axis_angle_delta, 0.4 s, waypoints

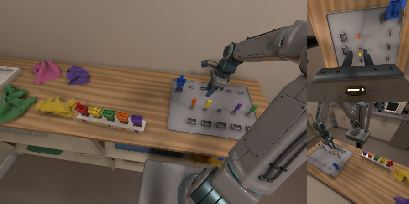R 515 -41 1035, 0 16 -99, 100 -2 0, 32. Base. Camera -2 160 1574, 60 9 -79, 15 -99 0

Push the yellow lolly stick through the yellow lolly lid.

position: 0.6 -3.0 -3.3; rotation: -0.92 0.01 -0.40 0.2
base: 0.0 0.0 0.0
